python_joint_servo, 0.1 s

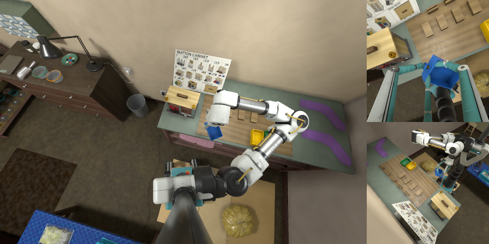R joints 99 60 -70 137 -89 106 60, 380 -204 248, 28 -9 -95, -93 -28 -25, 31, tips 0 -17 200, 21 12 200, -21 12 199. Torso joints 330. Base. Camera 96 -15 1031, 35 -3 -94, -9 -100 0
arm.servo_j([1.720, 1.039, -1.230, 2.386, -1.546, 1.855, 1.039])
arm.gripper.move(0.031)
arm.move_thumb(0.000, -0.017, 0.200)
arm.move_index(0.021, 0.012, 0.200)
arm.move_middle(-0.021, 0.012, 0.199)
torso.move(0.330)
base.move(0.000, 0.000, 0.000)

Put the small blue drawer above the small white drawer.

arm.servo_j([1.749, 0.755, -1.384, 2.332, -1.610, 1.803, 0.845])
arm.gripper.move(0.016)
arm.move_thumb(0.000, -0.003, 0.196)
arm.move_index(0.019, 0.003, 0.198)
arm.move_middle(-0.019, 0.002, 0.197)
torso.move(0.332)
